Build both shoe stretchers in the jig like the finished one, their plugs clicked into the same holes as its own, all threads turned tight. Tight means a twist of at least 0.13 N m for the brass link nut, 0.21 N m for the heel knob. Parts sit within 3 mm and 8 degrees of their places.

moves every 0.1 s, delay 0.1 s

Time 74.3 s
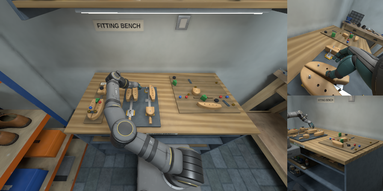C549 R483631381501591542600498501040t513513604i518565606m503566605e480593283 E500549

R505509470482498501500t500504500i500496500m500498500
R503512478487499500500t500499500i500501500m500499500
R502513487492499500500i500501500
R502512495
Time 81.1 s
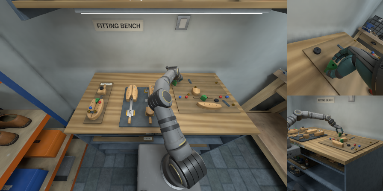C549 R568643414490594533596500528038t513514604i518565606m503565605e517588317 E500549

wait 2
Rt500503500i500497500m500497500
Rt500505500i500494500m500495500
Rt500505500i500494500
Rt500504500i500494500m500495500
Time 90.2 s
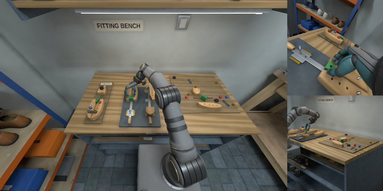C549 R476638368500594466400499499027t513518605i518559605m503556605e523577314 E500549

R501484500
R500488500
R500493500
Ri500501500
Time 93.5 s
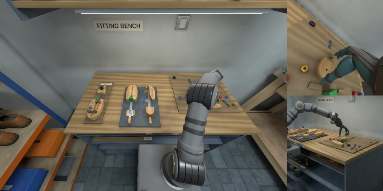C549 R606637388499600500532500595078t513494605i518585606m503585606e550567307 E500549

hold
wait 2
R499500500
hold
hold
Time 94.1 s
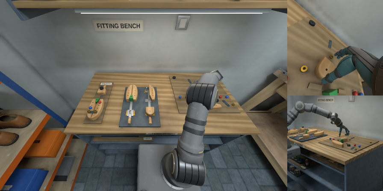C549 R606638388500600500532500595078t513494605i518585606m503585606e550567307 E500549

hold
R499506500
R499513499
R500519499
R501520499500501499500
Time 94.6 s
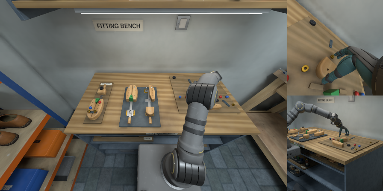C549 R605640388500600500532500595078t513494605i518585606m503585606e550567307 E500549

R500517500
R499512500
R500506500e499503503
Re498502502
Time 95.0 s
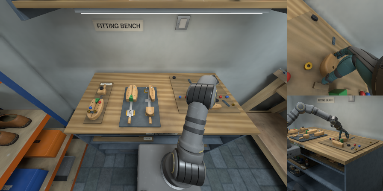C549 R605646388500600500533500594078t513494605i518585606m503585606e551569308 E500549

hold
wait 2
Rt500505500i500496500m500496500
hold
Rt500504500i500497500m500496500
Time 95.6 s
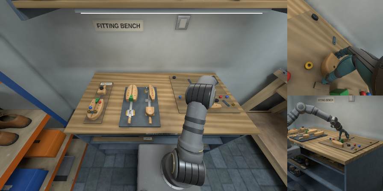C549 R605647388500600500533500594076t513495605i518584606m503584606e550569309 E500549

Rt500504500i500497500m500496500
Rt500504500i500497500m500496500
Rt500504500i500497500m500496500
Rt500504500i500497500m500495500
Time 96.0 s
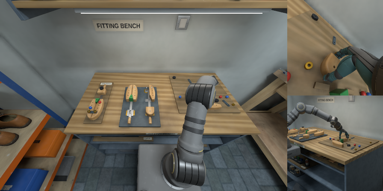C549 R605647388500600500533500594064t513502605i518578606m503578606e550569309 E500549

Rt500504500i500497500m500495500
Rt500501500i500497500m500499500
Rt500499500i500497500m500501500
Ri500497500
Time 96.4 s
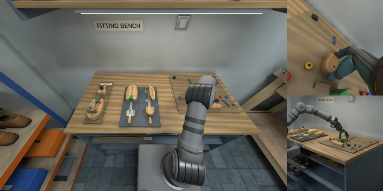C549 R605647388500600500533500594060t513503605i518575606m503575606e550569309 E500549

Rt500503500i499500500m500499500
Rt500511500i500497500m500496499
Rt500517499i500492500m500494499
R500499500t500517499i500490500m500494499
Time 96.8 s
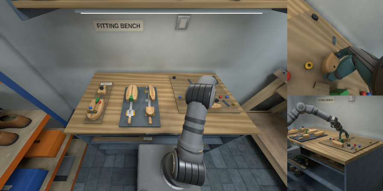C549 R605647388500600500533500594058t513504605i518575606m503575605e550569309 E500549

R500496500t501517499i500489500m500492500
R500492500m500492499
R500488500
R496483498500499500500
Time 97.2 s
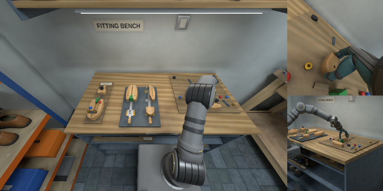C549 R605645388500600500533500594056t513505605i518574606m503575605e550569308 E500549

R488477496499499501500
R473474491498498501500
R457474484497497501500
R443478479496496502500
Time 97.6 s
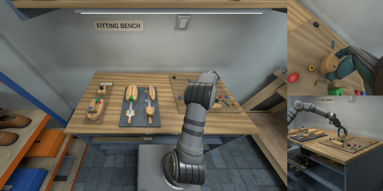C549 R599637385500600499531501595056t513505605i518574606m503574605e547565305 E500549

R435482476495495502500
R432486475495495501500
R431489474496495501500
R430491474497495500500
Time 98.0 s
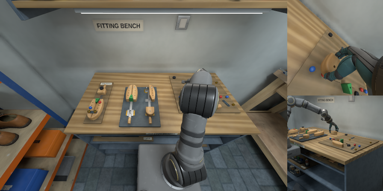C549 R576631377499600494526506596056t513505605i518574606m503574605e536555293 E500549

R430493474497495500500
R429494474497494499500
R430495473498495499500
R429496473499495499500
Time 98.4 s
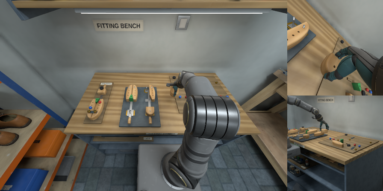C549 R550628367500600491519509598056t513505605i518574606m503574605e533549277 E500549

R430497474500495499500
R430497474501495499500
R431498474501495499500
R431498473502495500500
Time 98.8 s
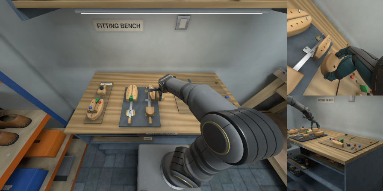C549 R524627358502600491513508599056t513505605i518574606m503574605e541547267 E500549

R430499474502495500500
R431501473503495501500
R431503474504495501500
R435504475504495502500
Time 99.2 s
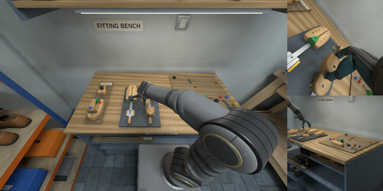C549 R498627348503600495507505600056t513505605i518574606m503574605e539546265 E500549

R442505478503496502500
R456506483502497502500
R471507489502498502500
R484506494
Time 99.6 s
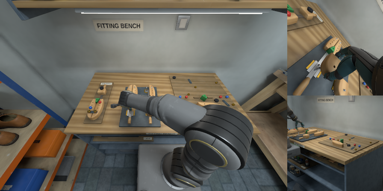C549 R478629340502600499502501600056t513505605i518574606m503574605e532547267 E500549

hold
hold
hold
hold
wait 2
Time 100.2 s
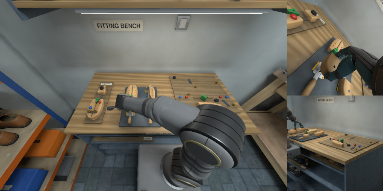C549 R475631339501600500501500600056t513505605i518574606m503574605e530547267 E500549

R502499501
hold
R502499501
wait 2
R501502501500501500500
R500504501500503500500
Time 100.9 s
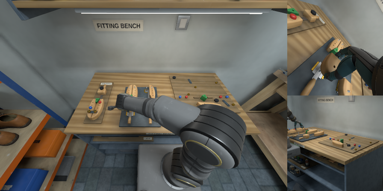C549 R476630339501600500501500600056t513505605i518574606m503574605e530547267 E500549

R500505501500503500500
R500505501500503500500
R501505501
R501504501
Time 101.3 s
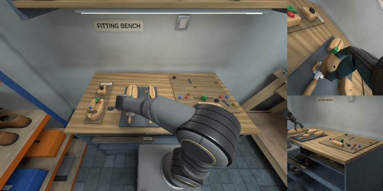C549 R476632340501600500505500600056t513505605i518574606m503574605e528547267 E500549

R501502500
hold
R501500500
R501500501
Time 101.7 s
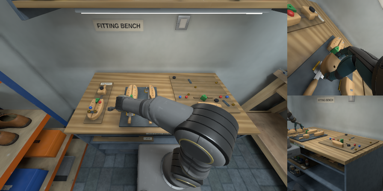C549 R476633340501600500505500600056t513505605i518574606m503574605e528548268 E500549

R501500502
R501500502
R500500501
R500501500
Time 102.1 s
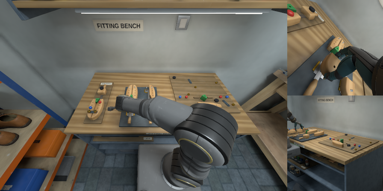C549 R476634340501600500505500600056t513505605i518574606m503574605e527548268 E500549

hold
R501502500
hold
hold
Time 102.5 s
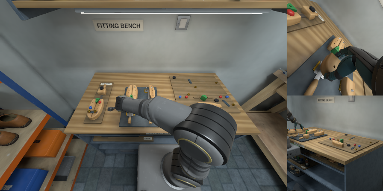C549 R475634340501600500505500600056t513505605i518574606m503574605e527548268 E500549

R501499501
hold
hold
R501500501
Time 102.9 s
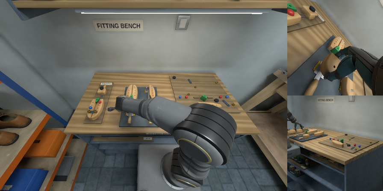C549 R475634340501600500505500600056t513505605i518574606m503574605e527548268 E500549

R501502500
R501504500
R500505500
R500505501
R501505501
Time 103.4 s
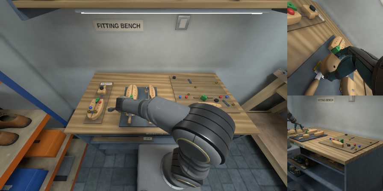C549 R475635340501600500505500600056t513505605i518574606m503574605e526548268 E500549

R501505501t499517499m501493500
R501506500
R501507500
R501498501
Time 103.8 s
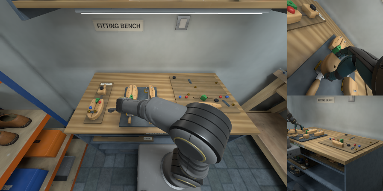C549 R475637340501600500505500600056t513505605i518574606m504575606e525548269 E500549

hold
hold
hold
Rt502517499i499490499m499493499
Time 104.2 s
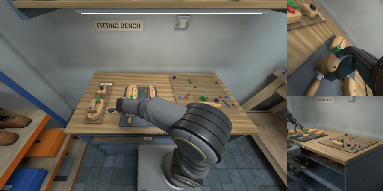C549 R475637340501600500505500600056t512505605i518573606m504575606e526548269 E500549

hold
R500500500500501499500
R499503499500502497500
R499505499501503496500
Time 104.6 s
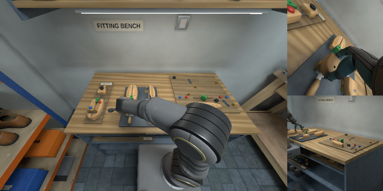C549 R475637340501600500506500600056t513505605i518573605m503574606e525548269 E500549

R500506500
R500506500500501499500
R501506500
R501506501
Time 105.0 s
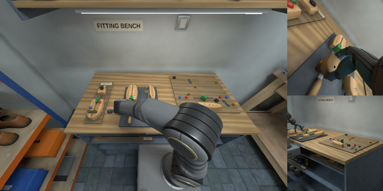C549 R475639340505600501508499600056t513505605i518574605m503574605e522549269 E500549

R501506501
R501506501
R501506500
R501506500
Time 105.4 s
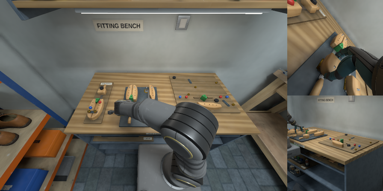C549 R475642340505600500508499600056t513505605i518573605m503574605e521549270 E500549

R501506500
R501505501
hold
hold
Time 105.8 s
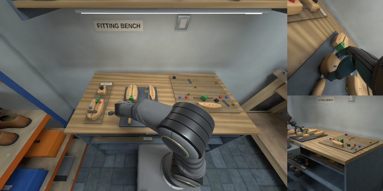C549 R475644340505600501508499600056t513505605i518573605m503574605e520550270 E500549

R501500500t500517499
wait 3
Rt500515499i500492500m501494500
Rt500506500i500497500m500498500
Rt500499500i500501500m500501500
Rt500499500i500501500
Rt500498500i500502500m500502500
Rt500498500i500502500m500502500
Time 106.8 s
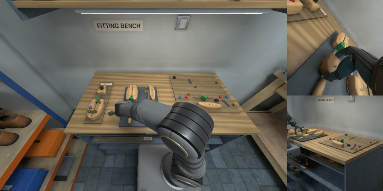C549 R475644340505600501508499600061t513502605i518576605m503576606e519550270 E500549

Rt500497500i500503500m500504500
Ri500503500m500503500
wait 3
R500499501
hold
R501497500
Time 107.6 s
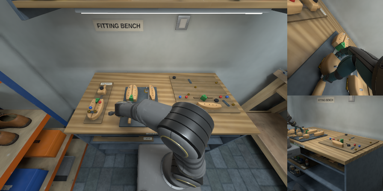C549 R475644340505600501508499600067t513500605i518579605m503579606e519550270 E500549

R501494500
R501488500
R501483501
R509481501
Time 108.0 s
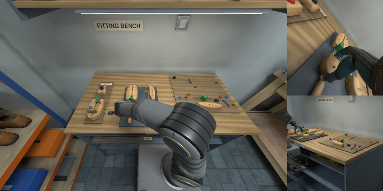C549 R475642339505600500508499600067t513500605i518579605m503579606e521549270 E500549

R519483501499500499500
R538486501498500499500
R554489501497499499500
R568492501496499499500
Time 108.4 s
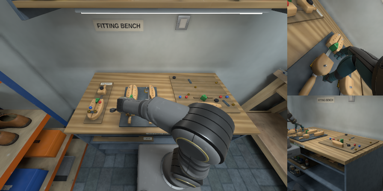C549 R481636340505600500508500600067t513500605i518579605m503579606e528547268 E500549

R574494501495500499500
R576496501495500500500
R577497502496500501500e547506478
R577497503497500501500e545510477
